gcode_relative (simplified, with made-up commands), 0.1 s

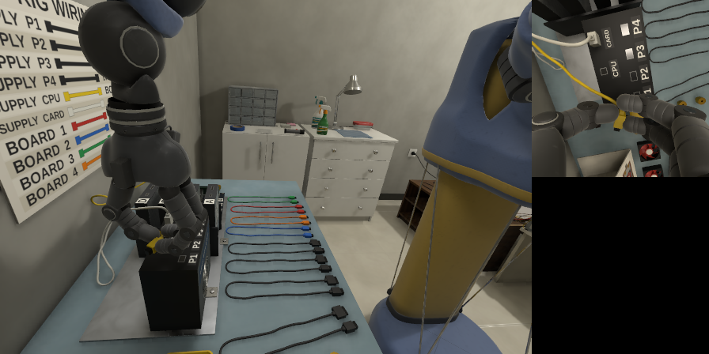R 322 -1024 981, -5 1 -100, 23 97 0, 0, tips 0 -14 158, 15 5 158, -15 13 161. Base. Camera 622 -898 1231, -91 9 -41, 6 100 7

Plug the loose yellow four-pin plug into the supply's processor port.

G91 G1 X-2.6 Y-0.1 Z2.4 A1.2 B3.1 C1.5 S0.2
